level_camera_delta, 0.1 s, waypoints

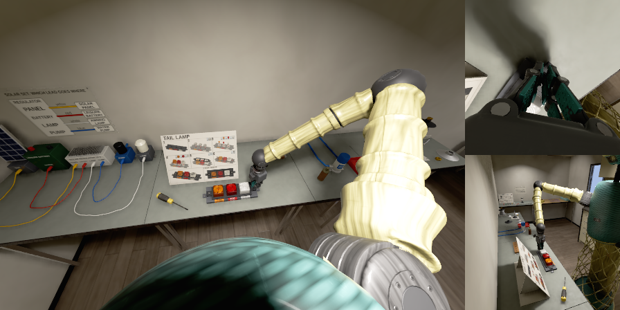R 134 764 496, 0 100 1, 52 1 -86, 10. Base. Head -22 46. Camera 806, 0 72 69, 100 0 0

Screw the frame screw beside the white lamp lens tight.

R502500490499571500496 B500500500 E504500
